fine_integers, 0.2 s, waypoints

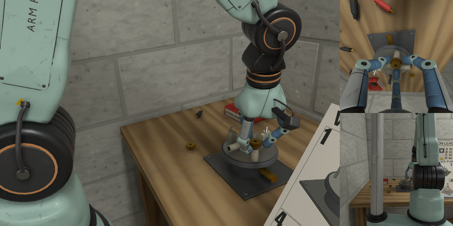R 377 70 108, 5 19 -98, -90 43 4, 33, tips 0 -24 146, 21 12 146, -21 12 146. Base. Camera 119 -375 421, 16 89 -42, 97 -21 -9
37713,7039,10805,-15939,25371,2013,3257,0,-2383,14641,2129,1236,14616,-2125,1202,14637,0,0,0

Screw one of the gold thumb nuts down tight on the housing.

37681,7119,10875,-16041,25276,1995,3295,0,-2407,14649,2138,1243,14611,-2145,1211,14639,-45,-42,1
